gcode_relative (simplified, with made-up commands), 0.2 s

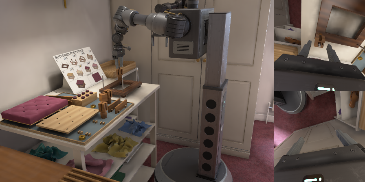R 429 -401 253, 0 0 -100, 100 -1 0, 110. L 590 -3 150, 0 0 -100, -2 100 0, 53. Base. Camera -375 1515 575, 45 -83 -33, -88 -47 -3

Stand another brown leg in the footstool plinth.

T2 G91 G1 X0.6 Y0.4 Z19.6
